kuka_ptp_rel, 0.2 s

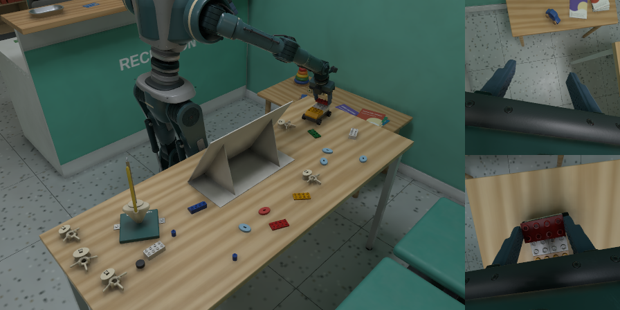R joints 60 36 -91 40 -91 39 -3, 612 -384 80, 35 4 -93, 12 -99 0, 63. L joints 61 44 -47 87 -118 78 9, 618 260 369, 49 -20 -85, -37 -93 1, 78. Torso joints 499. Base. Camera -882 -1321 1006, 55 58 -59, 73 -69 0

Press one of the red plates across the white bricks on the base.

R: PTP_REL {A1 -0.01, A2 -0.02, A3 -0.05, A4 0.04, A5 -0.06, A6 -0.03, A7 0.11}
R: GRIP(52.7)
L: PTP_REL {A1 0.01, A2 -0.03, A3 -0.01, A4 -0.08, A5 0.01, A6 -0.02, A7 -0.05}
